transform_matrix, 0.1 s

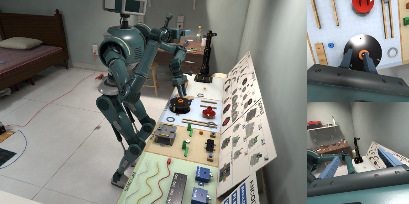R 381 -108 1293, 29 95 -7, 95 -29 9, 110. L 425 -21 876, 33 -15 -93, -38 -93 1, 33. Base. Camera 602 -1325 1547, -24 84 -49, 96 29 2
right matrix: -0.070 0.954 0.292 0.381 0.094 -0.285 0.954 -0.108 0.993 0.094 -0.069 1.293; gripper: 0.110
left matrix: 0.866 -0.378 0.328 0.425 -0.348 -0.926 -0.148 -0.021 0.360 0.014 -0.933 0.876; gripper: 0.033
base: 0.000 0.000 0.000

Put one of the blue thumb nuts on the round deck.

right matrix: -0.070 0.954 0.292 0.381 0.094 -0.285 0.954 -0.108 0.993 0.094 -0.070 1.293
left matrix: 0.928 -0.261 0.265 0.441 -0.247 -0.965 -0.085 0.010 0.278 0.014 -0.960 0.876
